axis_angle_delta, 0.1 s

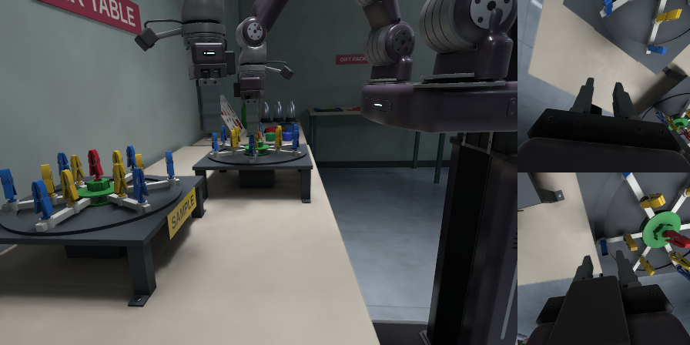R 427 -39 190, 0 1 -100, -2 -100 -1, 45. L 474 234 233, -1 0 -100, 37 -93 0, 36. Base. Camera 347 750 291, 9 -96 -27, -100 -8 -3

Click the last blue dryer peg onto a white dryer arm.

right position: -2.2 -0.9 3.0; rotation: -0.37 0.93 -0.03 0.2
left position: 0.0 0.0 0.0
base: 0.0 0.0 0.0
